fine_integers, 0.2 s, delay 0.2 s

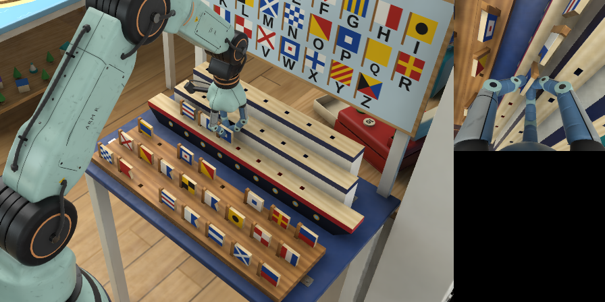R 519 60 857, 4 0 -100, 100 -3 4, 6, tips 0 -14 146, 6 7 143, -7 7 143. Base. Camera -236 -592 1733, 55 47 -69, 67 -74 2
51895,6035,85675,22322,21718,498,616,0,-1404,14570,649,688,14328,-660,715,14317,0,0,0

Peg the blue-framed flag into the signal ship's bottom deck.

51820,6013,88055,22326,21713,495,3378,0,-2474,14616,2169,1266,14629,-2157,1299,14625,-6,0,0
